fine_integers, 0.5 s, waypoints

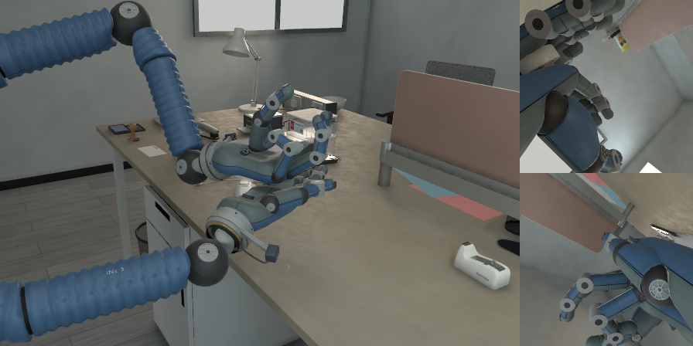R 835 334 350, 16 48 86, 27 82 -51, 45, tips 92 165 119, 46 229 155, 8 245 162, -30 232 155. L 849 328 407, 46 -18 87, -83 26 49, 63, tips 27 -31 198, 42 -120 200, 11 -119 199, -18 -65 107. Camera 968 -557 625, -21 91 -37, 97 23 2
83534,33394,34980,-5242,902,-3073,4536,9213,16541,11851,4642,22855,15455,766,24478,16233,-2988,23179,15459,84887,32831,40722,4637,3007,12295,6300,2657,-3057,19794,4180,-11958,19961,1086,-11934,19928,-1835,-6451,10676

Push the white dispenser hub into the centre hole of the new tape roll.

83834,33745,37197,-5221,1287,-2912,4409,9269,16464,11963,4639,22856,15454,866,24265,16454,-3096,22912,15700,84661,33226,38114,4330,2727,12370,6361,2660,-2954,19794,4179,-11966,19960,1081,-11967,19915,-1836,-6442,10673
